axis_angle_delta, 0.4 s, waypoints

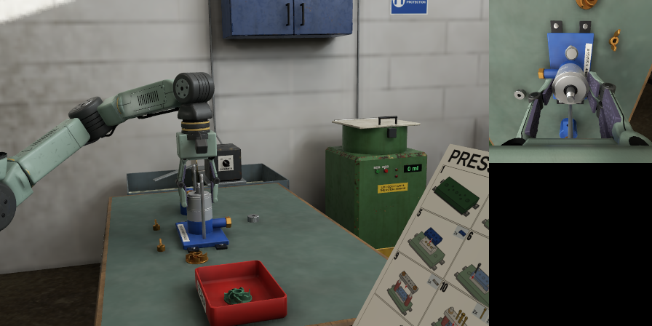R 694 -16 94, 0 0 -100, -100 -4 0, 57. Base. Camera 582 -1113 370, 19 96 -18, 98 -20 -3

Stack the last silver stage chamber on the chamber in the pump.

position: 0.0 0.0 0.1; rotation: -0.26 -0.36 -0.90 0.2; gripper: 7.2
base: 0.0 0.0 0.0
